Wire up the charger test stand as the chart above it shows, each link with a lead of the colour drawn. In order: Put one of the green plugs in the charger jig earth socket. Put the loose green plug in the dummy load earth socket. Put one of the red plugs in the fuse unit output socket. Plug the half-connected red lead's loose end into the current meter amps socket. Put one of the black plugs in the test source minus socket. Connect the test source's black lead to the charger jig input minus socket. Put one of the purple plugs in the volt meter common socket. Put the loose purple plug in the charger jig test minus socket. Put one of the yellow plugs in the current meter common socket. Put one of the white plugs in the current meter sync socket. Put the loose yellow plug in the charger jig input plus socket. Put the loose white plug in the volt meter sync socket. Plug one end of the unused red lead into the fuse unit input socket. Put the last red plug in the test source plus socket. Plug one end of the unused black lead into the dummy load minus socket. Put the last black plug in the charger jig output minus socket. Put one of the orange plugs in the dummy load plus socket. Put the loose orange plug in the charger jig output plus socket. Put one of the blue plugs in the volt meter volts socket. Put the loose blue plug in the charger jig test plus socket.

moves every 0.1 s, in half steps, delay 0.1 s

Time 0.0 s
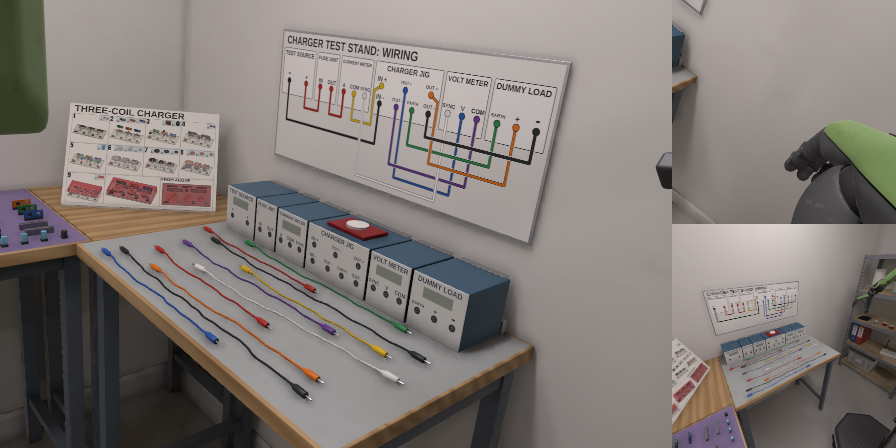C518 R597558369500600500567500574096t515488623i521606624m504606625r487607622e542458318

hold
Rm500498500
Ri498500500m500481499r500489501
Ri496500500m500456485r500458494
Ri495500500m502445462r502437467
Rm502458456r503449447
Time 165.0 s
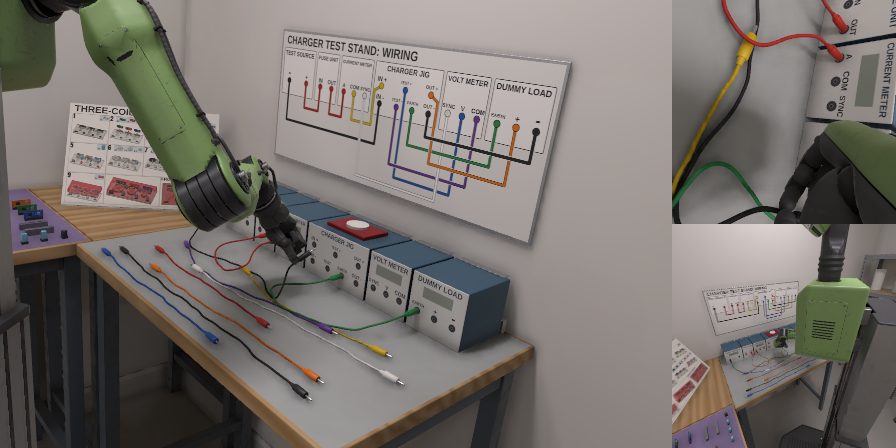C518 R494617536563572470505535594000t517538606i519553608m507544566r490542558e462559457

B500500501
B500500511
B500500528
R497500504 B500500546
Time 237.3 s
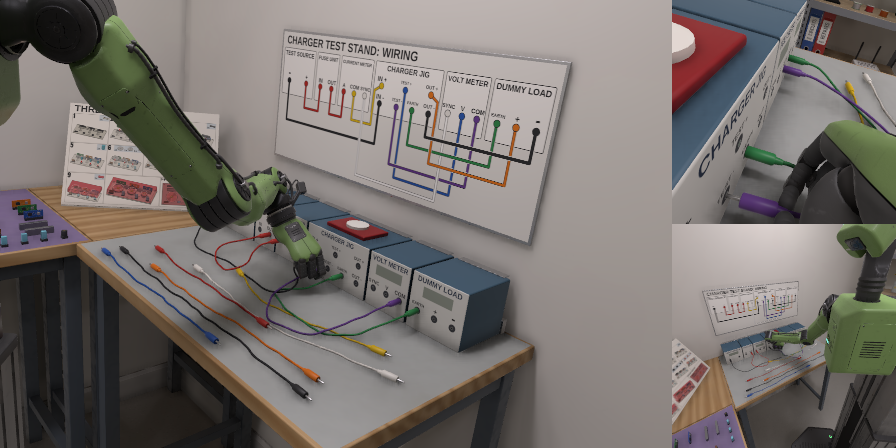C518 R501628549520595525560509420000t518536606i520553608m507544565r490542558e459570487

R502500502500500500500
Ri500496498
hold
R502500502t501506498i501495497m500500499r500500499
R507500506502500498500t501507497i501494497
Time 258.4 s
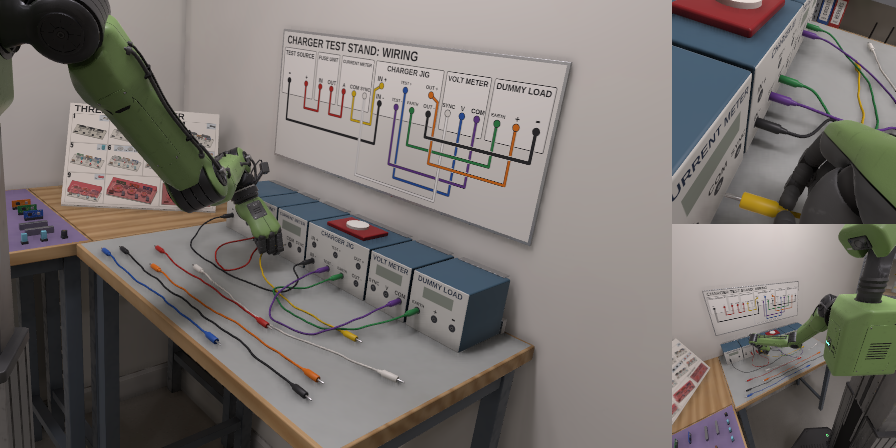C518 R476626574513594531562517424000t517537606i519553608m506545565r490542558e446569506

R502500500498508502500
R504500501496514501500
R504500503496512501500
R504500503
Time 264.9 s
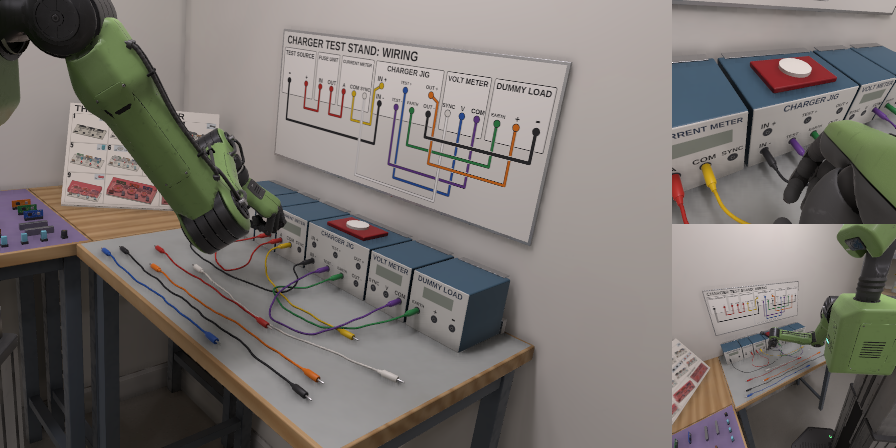C518 R470608557495593535599509489007t518531606i518562608m506544574r490540566e461574471

hold
hold
hold
hold
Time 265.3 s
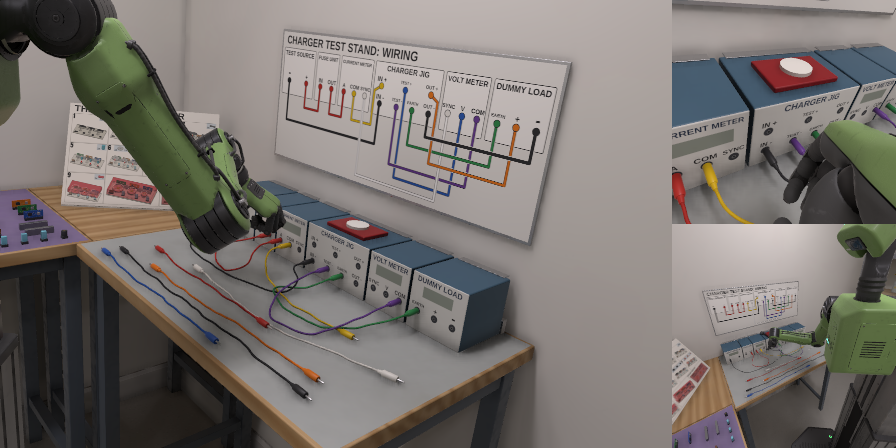C518 R470608557495593535599509490007t518531606i518562608m506544574r490540566e461574471

R500510500e500510500
R500526500e500528500
R500544500e500542500
R498550500e498548500
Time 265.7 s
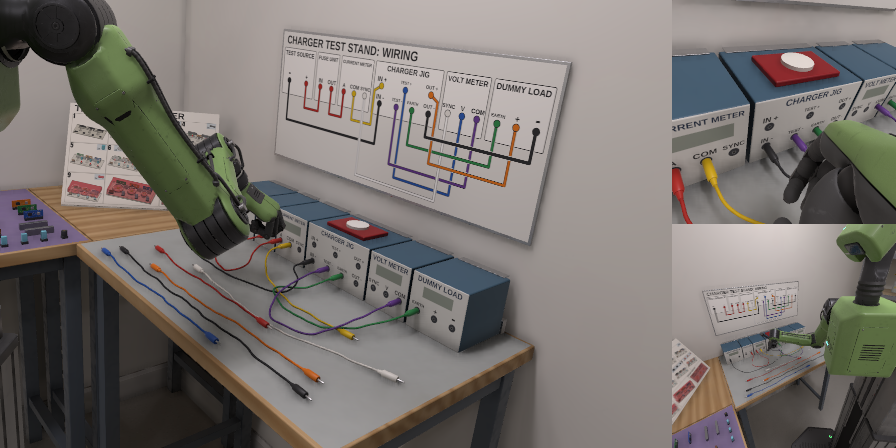C518 R470613557495593535599509490007t518531606i518562608m506544574r490540566e461578471

R498546500e500548500
R498534500e500536502
hold
hold
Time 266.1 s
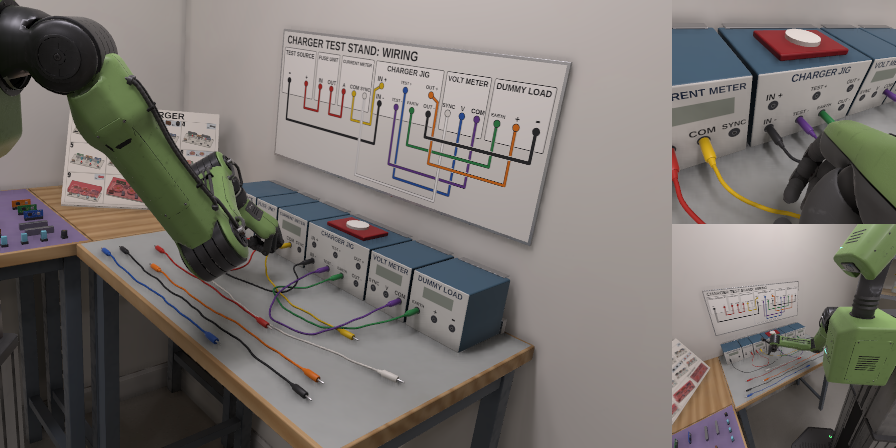C518 R470620557495593535599509490007t518531606i518562608m506544574r490540566e461586471

hold
hold
hold
R484502499500484498500
R468502497501468496500
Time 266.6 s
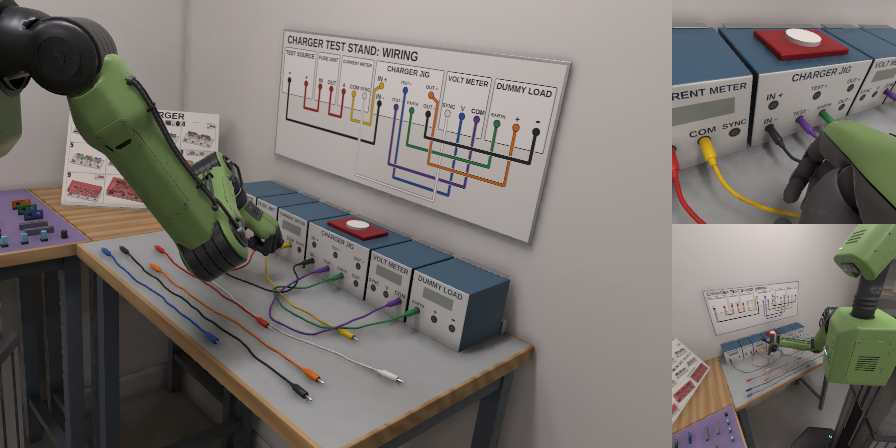C518 R470619557495593535599509490007t518531606i518562608m506544574r490540566e461586470

R450502494501454494500
R440500492501446494500
R433502488502442492500
R432506484502442492500
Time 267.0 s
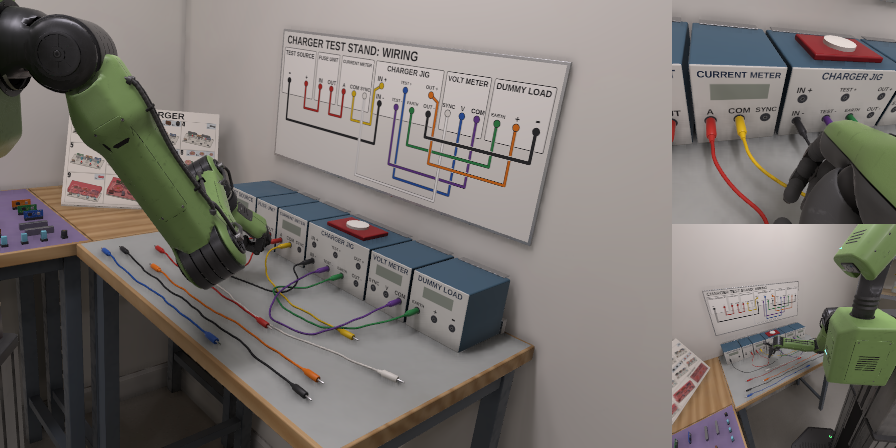C518 R460620556487594533597505524007t518531606i518562608m506544574r490540566e461587462

R437514477500448492500
R445520472499454494500
R455526472497462493500
R466528475497472495500
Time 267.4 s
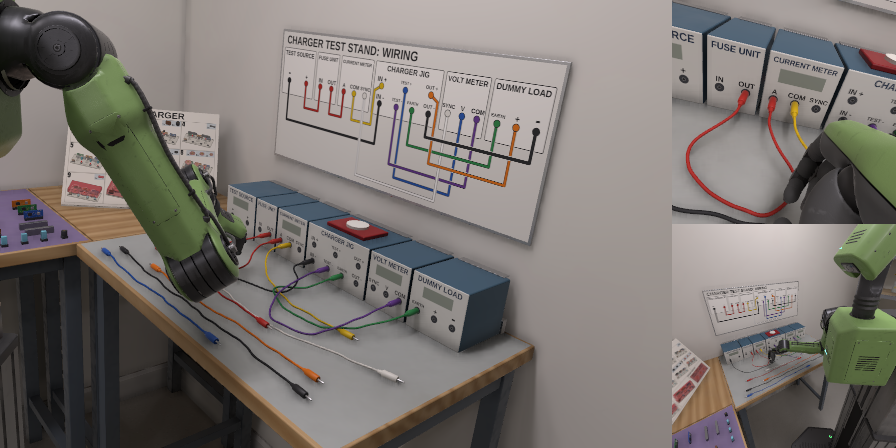C518 R448623551482595527583500556007t518531606i518562608m506544574r490540566e459588452

R483520484496484497500
hold
R498502500
hold
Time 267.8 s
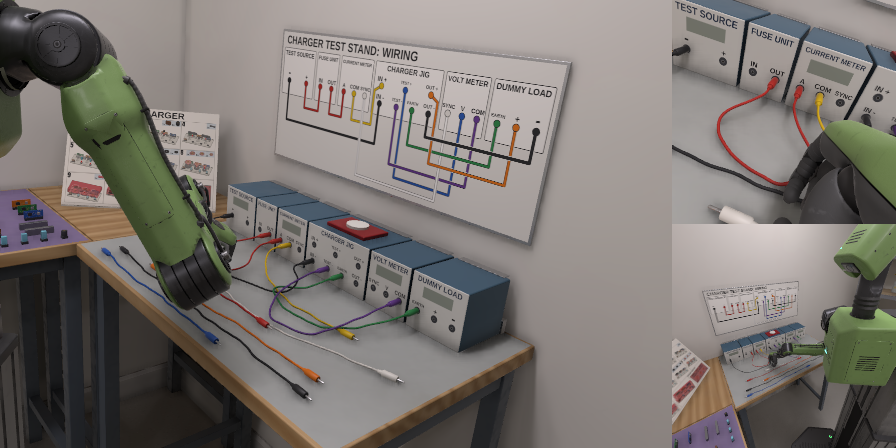C518 R445626548481595523576499564007t518531606i518562608m506544574r490540566e458588450

hold
hold
R494516507500500502500
R489532514497500504500
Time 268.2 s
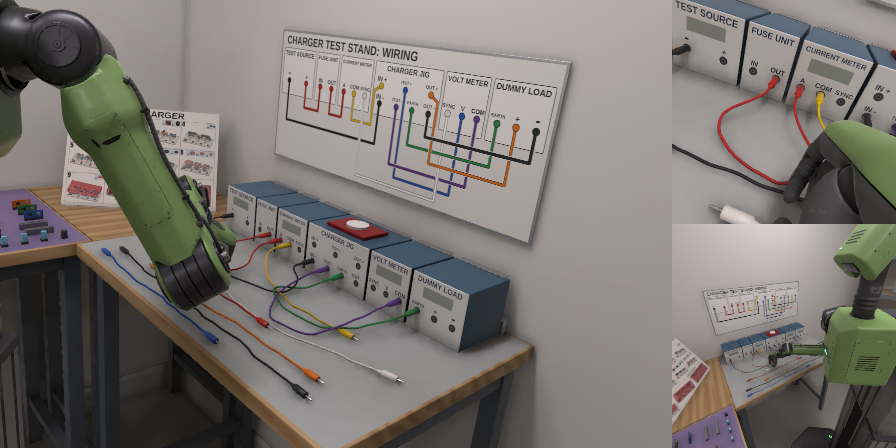C518 R444627548481595523577500564007t518531606i518562608m506544574r490540566e457589450

R487538514495500505500
R490536510
R495530505498498502500
R498522502500498502500
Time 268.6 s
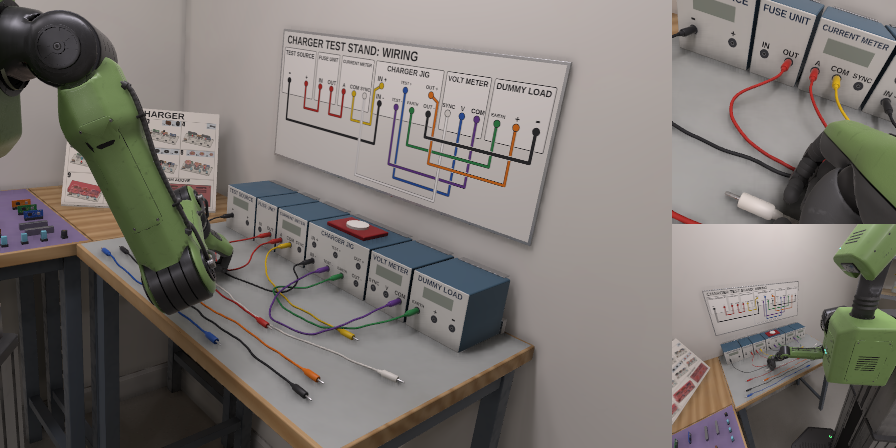C518 R442634550478595520576504565007t518531606i518562608m506544574r490540566e451592452

hold
hold
R500506500
hold
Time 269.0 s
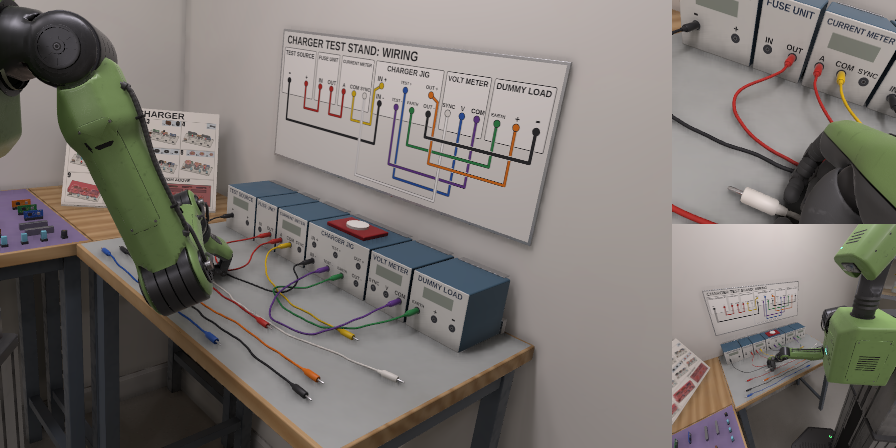C518 R442635551477595521576504565007t517531606i518562607m506544574r490540566e451592452

Rt500504500i500497501
Rt500505500i500496501
hold
Ri500496501
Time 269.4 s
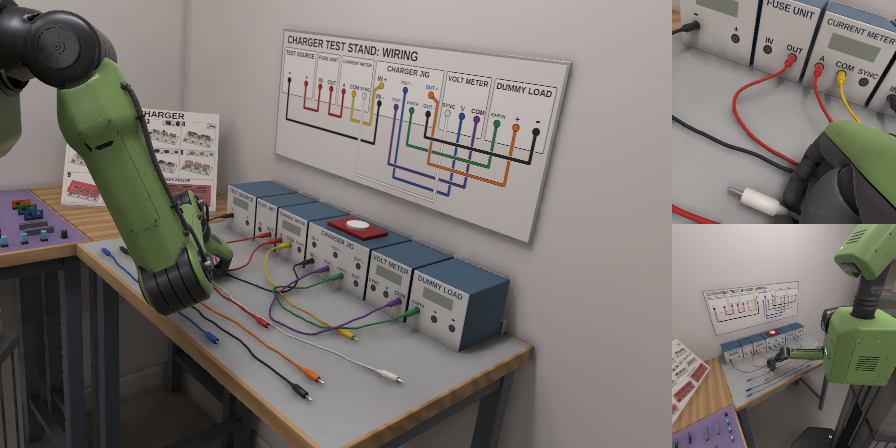C518 R442635551477595521576504565002t518535607i518559607m506544574r490540566e451592452

R500506498t500502500i501496501
Rt500502500i501495501
Rt500502500i501495500
Rt500498500i499500500
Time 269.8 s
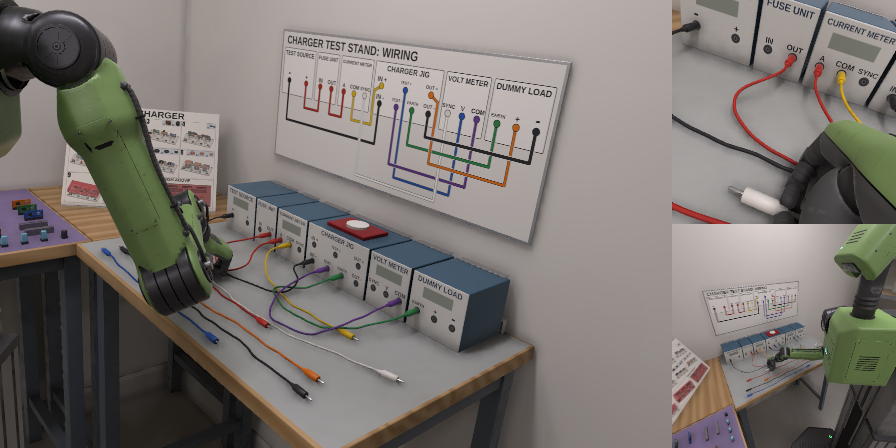C518 R442635551477595521576504565000t518536607i519554608m506544575r490540566e451592452

Rt500502498i500497498m500500499
Rt501506497i501494497m500500497r500500497
R500502498t501508497i502493497
R500484498500502498500i501494497m500500497r500500497
